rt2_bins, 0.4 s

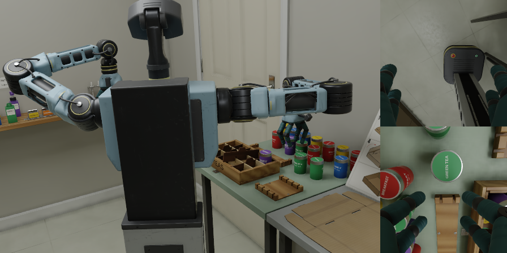R 379 -455 112, -2 1 -100, -50 87 2, 44, tips 19 -30 131, 19 30 131, -19 30 131, -19 -30 131. L 346 222 293, 0 0 -100, 0 -100 0, 112, tips 19 66 131, 19 -66 131, -19 -66 131, -19 66 131. Base. Camera -1002 -151 649, 95 6 -31, 5 -100 -7

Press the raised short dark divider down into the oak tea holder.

0 142 75 121 128 124 128 153 128 128 128 128 128 128 128 128 128 128 128 128 128 128 128 128 128 128 0 128 128 128 128 128 128 128 128 128 128 128 128 128 128 128
